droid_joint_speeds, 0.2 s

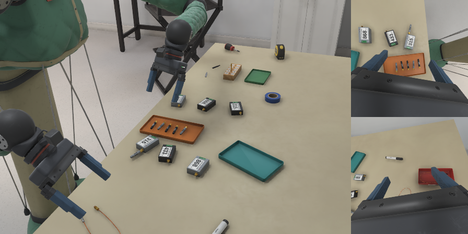R joints -21 38 34 127 -130 69 -2, 569 -610 221, 75 2 -66, 5 -100 2, 110. L joints 57 33 -77 122 -102 75 -32, 528 -73 173, -19 -43 -88, -91 41 0, 110. Torso joints 801. Camera 949 -1106 767, -29 80 -53, 95 31 -5

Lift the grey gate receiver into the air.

[0.01, -0.02, -0.02, 0.03, 0.19, 0.08, 0.07, 0.36, -0.02, -0.01, -0.01, -0.01, -0.02, -0.01, 0.00, 0.33, 0.000]
